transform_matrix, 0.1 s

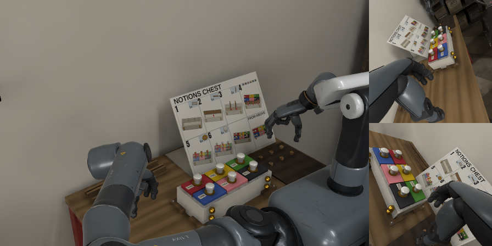R 498 -303 194, 0 1 -100, 81 59 0, 70, tips 16 3 124, 28 90 125, 6 90 125, -13 40 66. L 438 260 209, 1 0 -100, -52 85 0, 66, tips 17 -6 124, 27 -88 125, 6 -88 125, -13 -40 67. Base. Camera -333 623 936, 73 -47 -50, -54 -84 0
right matrix: -0.591 0.806 -0.004 0.498 0.806 0.592 0.006 -0.303 0.007 0.001 -1.000 0.194; gripper: 0.070; thumb: 0.016 0.003 0.124; index: 0.028 0.090 0.125; middle: 0.006 0.090 0.125; ring: -0.013 0.040 0.066
left matrix: -0.853 -0.522 0.007 0.438 -0.522 0.853 0.000 0.260 -0.006 -0.004 -1.000 0.209; gripper: 0.066; thumb: 0.017 -0.006 0.124; index: 0.027 -0.088 0.125; middle: 0.006 -0.088 0.125; ring: -0.013 -0.040 0.067
base: 0.000 0.000 0.000

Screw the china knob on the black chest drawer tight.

right matrix: -0.710 0.704 -0.009 0.496 0.704 0.710 -0.002 -0.319 0.004 -0.008 -1.000 0.199; thumb: 0.016 0.003 0.123; index: 0.027 0.090 0.125; ring: -0.013 0.041 0.066
left matrix: -0.853 -0.522 0.006 0.438 -0.522 0.853 0.000 0.260 -0.005 -0.003 -1.000 0.209; index: 0.028 -0.088 0.125
